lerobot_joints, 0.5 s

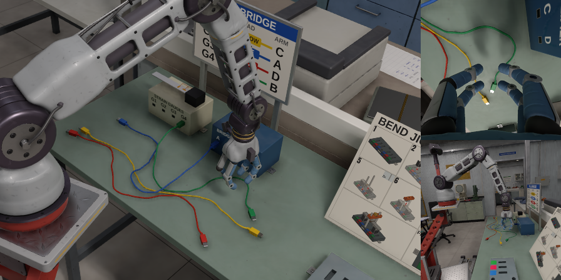R joints 30 61 99 1 20 4, 602 -276 82, 0 0 -100, 83 -56 0, 26, tips 18 -21 147, 18 21 147, -18 21 147, -18 -21 147. Torso joints 621. Base. Camera -463 -612 1141, 71 28 -64, 42 -91 6
{"j1.pos": 29.8, "j2.pos": 61.0, "j3.pos": 98.7, "j4.pos": 0.8, "j5.pos": 20.3, "j6.pos": 3.6, "grip.pos": 21, "thumb_x.pos": 18.2, "thumb_y.pos": -21.0, "thumb_z.pos": 146.6, "index_x.pos": 18.4, "index_y.pos": 21.2, "index_z.pos": 146.6, "middle_x.pos": -18.4, "middle_y.pos": 21.1, "middle_z.pos": 146.5, "ring_x.pos": -18.4, "ring_y.pos": -21.4, "ring_z.pos": 146.7, "t1.pos": 620.6, "forward.pos": 0.0, "left.pos": 0.0, "turn_left.pos": 0.0}

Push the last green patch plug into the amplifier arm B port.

{"j1.pos": 34.9, "j2.pos": 65.0, "j3.pos": 94.6, "j4.pos": -0.3, "j5.pos": 20.4, "j6.pos": 16.0, "grip.pos": 21, "thumb_x.pos": 18.1, "thumb_y.pos": -21.0, "thumb_z.pos": 146.6, "index_x.pos": 18.4, "index_y.pos": 21.5, "index_z.pos": 146.9, "middle_x.pos": -18.4, "middle_y.pos": 21.5, "middle_z.pos": 146.9, "ring_x.pos": -18.4, "ring_y.pos": -21.0, "ring_z.pos": 146.6, "t1.pos": 620.5, "forward.pos": 0.0, "left.pos": 0.0, "turn_left.pos": 0.0}
